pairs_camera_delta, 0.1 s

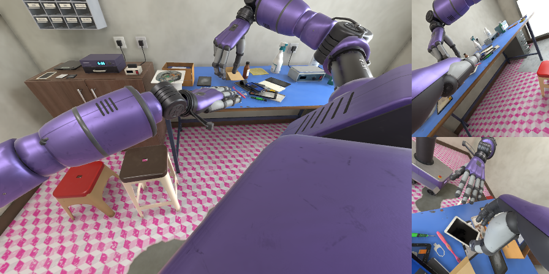R 129 -373 859, -2 69 73, -77 45 -44, 72, tips 27 33 218, 42 131 219, 11 131 220, -17 70 116, -37 68 104. L 50 -74 733, 22 48 85, -50 80 -33, 51, tips 97 -182 130, 46 -250 171, 8 -268 178, -31 -254 171, -70 -215 149. Camera 1120, 1 -74 -68

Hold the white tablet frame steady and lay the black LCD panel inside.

done
